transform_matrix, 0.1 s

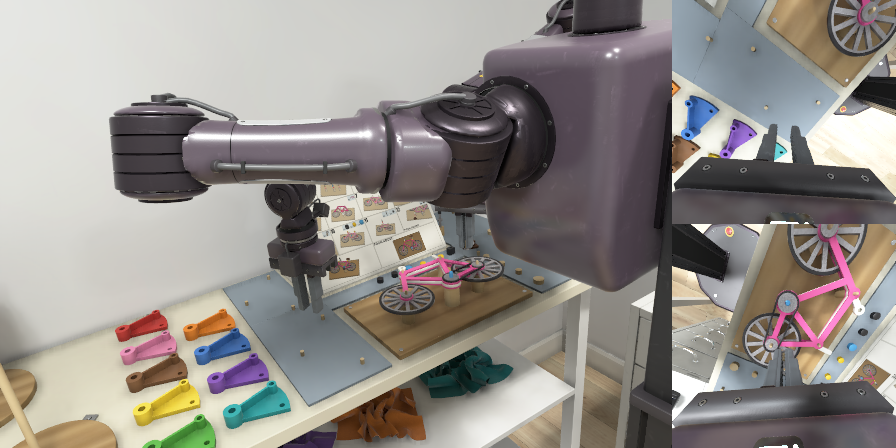R 385 -92 923, 0 0 -100, 88 47 0, 4. L 390 281 930, 0 0 -100, -89 -45 0, 19. Base. Camera -305 587 1376, 81 -44 -37, -52 -84 -13
right matrix: -0.474 0.880 -0.005 0.385 0.880 0.474 -0.002 -0.092 0.001 -0.005 -1.000 0.923; gripper: 0.004
left matrix: 0.455 -0.891 -0.002 0.390 -0.891 -0.455 -0.004 0.281 0.003 0.004 -1.000 0.930; gripper: 0.019
base: 0.000 0.000 0.000

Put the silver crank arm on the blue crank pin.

right matrix: -0.699 0.716 -0.005 0.371 0.716 0.699 -0.004 -0.072 0.001 -0.006 -1.000 0.925; gripper: 0.000
left matrix: 0.455 -0.891 -0.002 0.390 -0.891 -0.455 -0.004 0.280 0.003 0.003 -1.000 0.930
